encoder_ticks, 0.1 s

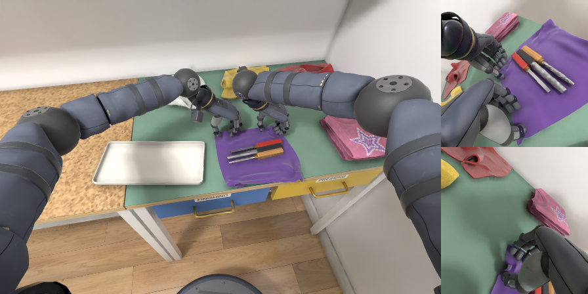R joints 88 5 -115 58 -107 92 -48, 637 -117 815, 0 -1 -100, 27 -96 1, 32, tips 15 20 125, 21 67 125, 4 66 125, -12 65 122, -28 70 109. L joints 72 25 -84 72 98 -53 -40, 596 28 815, 0 -1 -100, -22 98 -1, 27, tips 15 -23 124, 21 -64 126, 4 -66 126, -12 -66 121, -27 -71 109. Torso joints 638. Base. Head 5 52. Camera 124 7 1343, 61 5 -79, 9 -100 0
3053,2102,744,2713,826,3096,1497,32,15,20,125,21,67,125,4,66,125,-12,65,122,-28,70,109,2870,2332,1098,2864,3168,1447,1594,27,15,-23,124,21,-64,126,4,-66,126,-12,-66,121,-27,-71,109,638,0,0,2048,2104,2639

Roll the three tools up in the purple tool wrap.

3051,2100,742,2708,825,3096,1495,13,15,27,125,21,63,125,4,61,125,-12,60,122,-28,64,109,2867,2332,1098,2861,3169,1447,1591,17,15,-28,124,21,-58,125,4,-60,125,-12,-61,121,-27,-66,109,638,0,0,2048,2104,2639
